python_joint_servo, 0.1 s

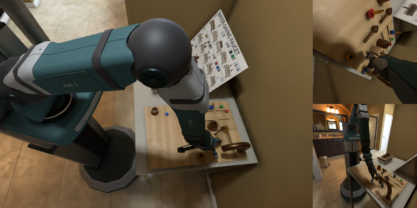R joints -6 60 104 -24 -96, 647 27 81, 62 -54 -57, 24 82 -51, 0, tips 55 104 74, 22 74 128, 4 154 102. Torso joints 818. Base. Camera 408 -140 772, -10 46 -88, 97 26 2
arm.servo_j([-0.105, 1.044, 1.819, -0.417, -1.673])
arm.gripper.move(0.000)
arm.move_thumb(0.055, 0.104, 0.074)
arm.move_index(0.022, 0.074, 0.128)
arm.move_middle(0.004, 0.154, 0.102)
torso.move(0.818)
base.move(0.000, 0.000, 0.000)

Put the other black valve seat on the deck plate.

arm.servo_j([-0.119, 1.088, 1.775, -0.418, -1.676])
arm.move_thumb(0.055, 0.104, 0.075)
arm.move_index(0.022, 0.069, 0.126)
arm.move_middle(0.004, 0.153, 0.101)
